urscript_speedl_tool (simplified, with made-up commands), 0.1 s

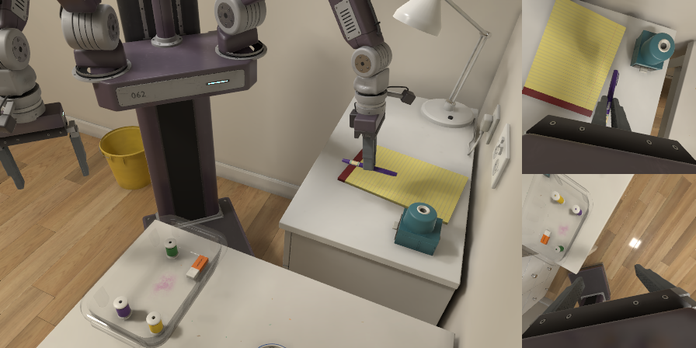R -414 524 626, 0 100 0, -94 0 -34, 110. L 272 618 790, 13 98 -12, -43 -5 -90, 11. Camera 728, 0 64 77, 100 -1 0

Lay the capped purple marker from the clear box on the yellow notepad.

right: speedl(in_tool([0.000, 0.000, 0.000, 0.00, 0.00, 0.00]), a=5)
right: rq_move(0)
left: speedl(in_tool([0.138, -0.190, 0.045, 0.07, 0.02, 0.03]), a=5)
left: rq_move(234)
